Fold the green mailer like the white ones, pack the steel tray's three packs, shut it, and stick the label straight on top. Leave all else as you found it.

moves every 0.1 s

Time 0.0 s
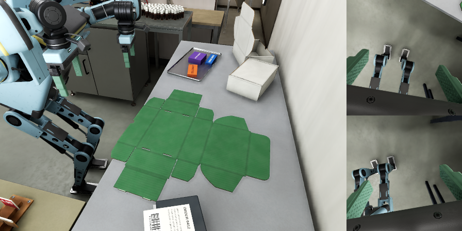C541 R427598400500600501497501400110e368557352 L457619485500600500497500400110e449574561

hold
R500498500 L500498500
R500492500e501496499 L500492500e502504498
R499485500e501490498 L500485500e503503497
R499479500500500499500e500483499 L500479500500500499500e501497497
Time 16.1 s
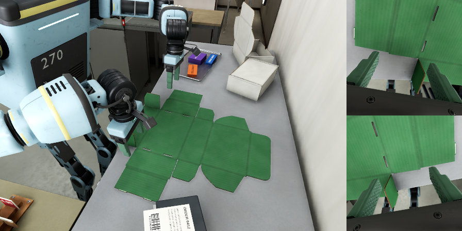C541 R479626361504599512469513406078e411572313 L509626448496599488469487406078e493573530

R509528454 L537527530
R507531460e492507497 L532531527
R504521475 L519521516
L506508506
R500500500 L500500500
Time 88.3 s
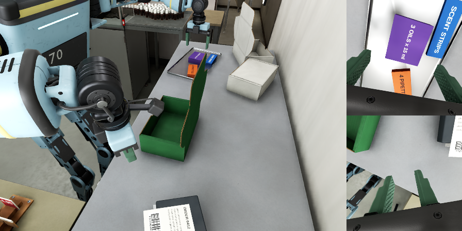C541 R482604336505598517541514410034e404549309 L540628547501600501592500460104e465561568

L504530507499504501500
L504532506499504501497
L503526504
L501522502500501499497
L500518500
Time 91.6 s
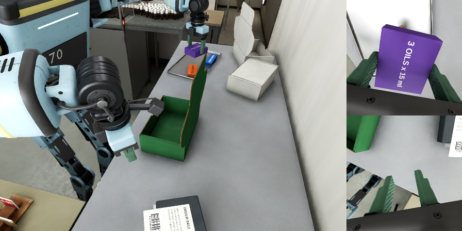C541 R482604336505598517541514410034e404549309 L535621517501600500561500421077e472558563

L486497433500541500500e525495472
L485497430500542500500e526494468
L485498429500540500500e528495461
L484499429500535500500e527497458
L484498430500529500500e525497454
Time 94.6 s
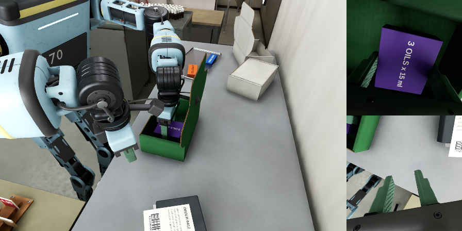C541 R482604336505598517541514410034e404549309 L504642392500600500472500404077e491569466

L500517500e498508497
L500511501
L501505500
L500503500
hold
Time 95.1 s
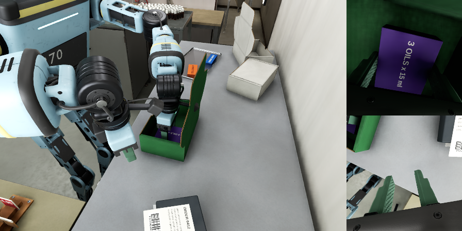C541 R482604336505598517541514410034e404549309 L504647391500600500472500404077e490572465

hold
hold
L500503500500500500513
hold
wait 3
L500503500
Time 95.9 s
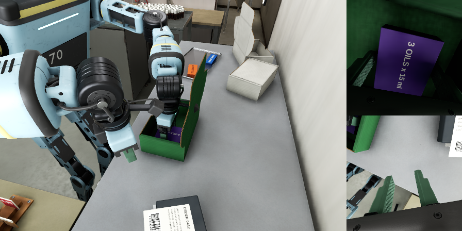C541 R482604336505598517541514410034e404549309 L504648391500600500472500404090e490572465

L500498500
L500489500
L500479500
L500466500
L500457500
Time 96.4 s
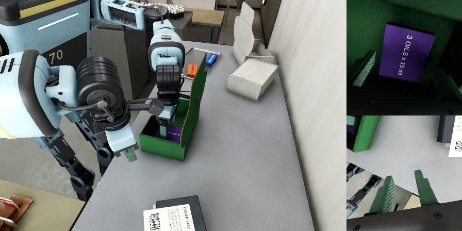C541 R482604336505598517541514410034e404549309 L504636391501600500472500404090e491568466

L500456501e503474504
L500461503e503476506
L503475514e507484515
L507488527e512492527
L512494542e515494542
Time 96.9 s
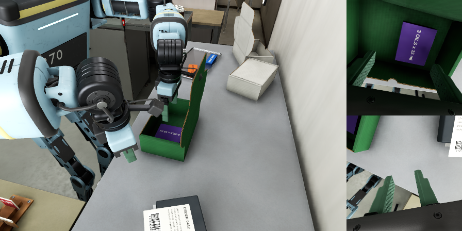C541 R482604336505598517541514410034e404549309 L506622400501600500472500404090e494558474

L516496555e515494554
L518496564e513495563
L518498568e508497566
L518499569e503498566
L519497569e497497564
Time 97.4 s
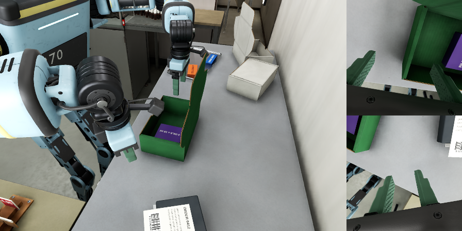C541 R482604336505598517541514410034e404549309 L514620435501600500472500404090e499555507

L518500570e492500562
L518499567e487500558
L515500560500502500500e485501550
L514500555500506500497e484502544
L512501550501516500500e484502537
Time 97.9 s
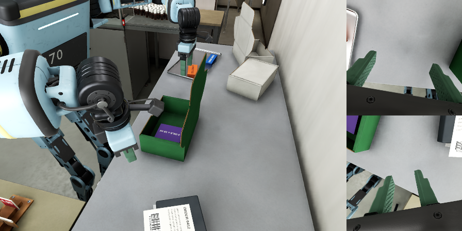C541 R482604336505598517541514410034e404549309 L521620467500600499468499405088e491556538

L511501546501526500497
L510500543500534500500
L510501541501540500497
L509501538501542500500
L509501538500542500497
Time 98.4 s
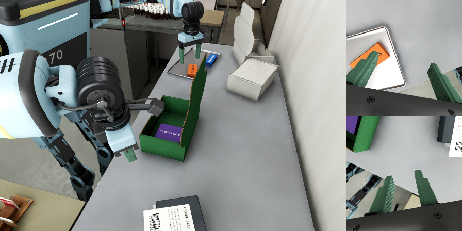C541 R482604336505598517541514410034e404549309 L526620492500600500413500450079e481558553

L509501538500540499500e484499520
L509501539500536499497
L509505539501529500500
L508512538501522500500
L509519537500517500500
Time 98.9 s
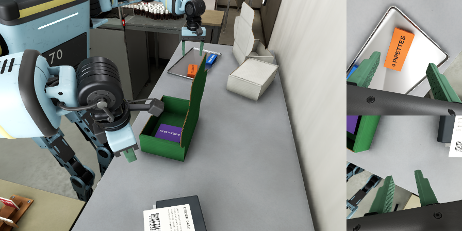C541 R482604336505598517541514410034e404549309 L531624513500600500400500503076e473559562

L508523534500514500500
L505516521500508500500
L502505507
hold
L500500499501500499500
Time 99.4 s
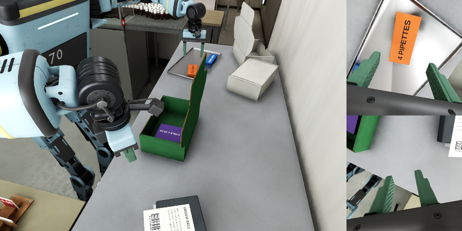C541 R482604336505598517541514410034e404549309 L532629521500600500401500513076e470561565

hold
L500500500500500500500
L500503499500500500497
L500517495500499500500
L501531491500498500500
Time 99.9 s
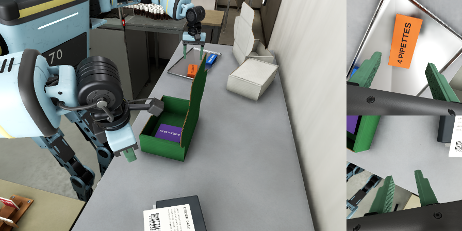C541 R482604336505598517541514410034e404549309 L532634519500600500401500512073e470561564

L502534492500498500497
L501529495
L500523497500499500497e506503494
L500518499
L500512499500500500497
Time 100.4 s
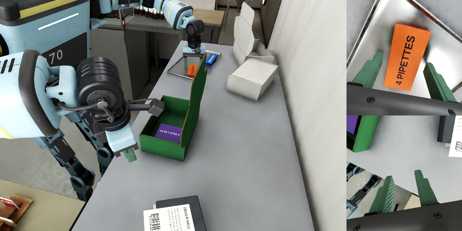C541 R482604336505598517541514410034e404549309 L533647517500600500401500510067e474565561

L500509500
hold
hold
hold
L500500500500500500497
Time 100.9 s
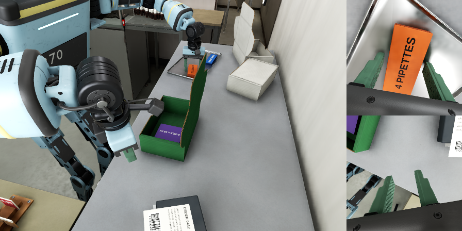C541 R482604336505598517541514410034e404549309 L533649517500600500401500510061e475565560

hold
L500500500500500500497
hold
L500500500500500500497
hold
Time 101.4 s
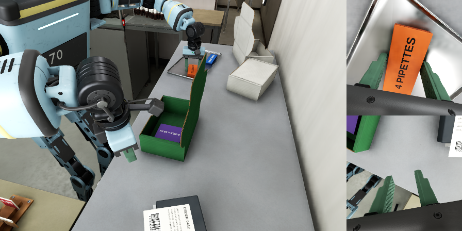C541 R482604336505598517541514410034e404549309 L533649517500600500401500510055e475565560

L500500500500500500497
hold
L500500500500500500497
hold
L500500500500500500497
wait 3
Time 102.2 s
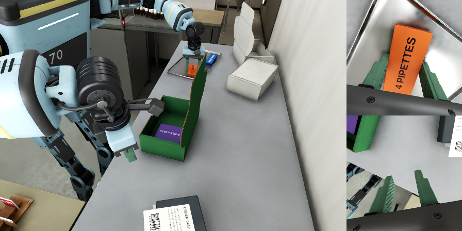C541 R482604336505598517541514410034e404549309 L533649517500600500401500510049e475565560

L500492500
L500483500
L500476500
L499470497500499500500
L497456488500495500500
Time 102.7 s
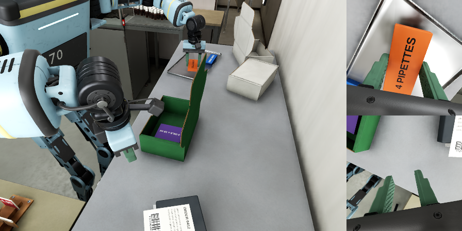C541 R482604336505598517541514410034e404549309 L533639517500600500400500510049e473563562

L495447478500490500500
L494459470500485500500e508487491
L494477464500480501500e514490485
L494490460500471501500e516494482
L494497459500464500500e517497479
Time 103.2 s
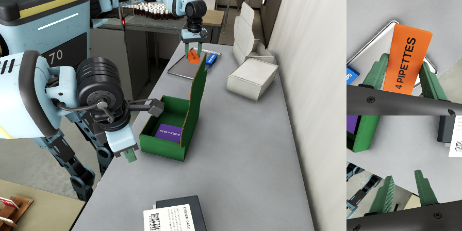C541 R482605336504598517541514410034e404550309 L530622500500600500403500476049e478558557

L494496457499459500500e517496477
L492498458499458501500e517497475
L492500456500458501500e518498472
L492498451500458500500e519496466
L491499448500464500500
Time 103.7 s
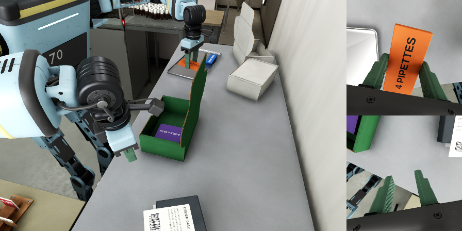C541 R482604336505598517541514410034e404549309 L527621478500600500441500419049e488556542

L490498445499472500500
L487501445500484500500
L487501445e513498455
L486501445e510497454
L484501444499500500500e508499452
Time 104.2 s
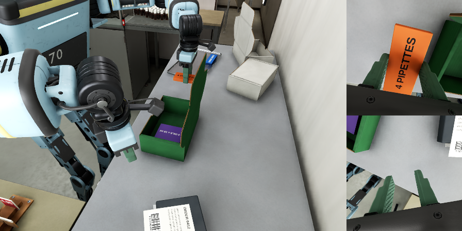C541 R482604336505598517541514410034e404549309 L521620445500600501472501404049e497555518

L481503444e505502451
L481503444e502503449
L480503442e498503446
L480504446e495504449
L487501466
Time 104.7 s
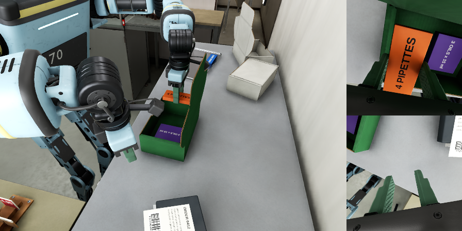C541 R482604336505598517541514410034e404549309 L511622414500600500472500404049e498557490

R500500500 L495501489
hold
hold
hold
hold
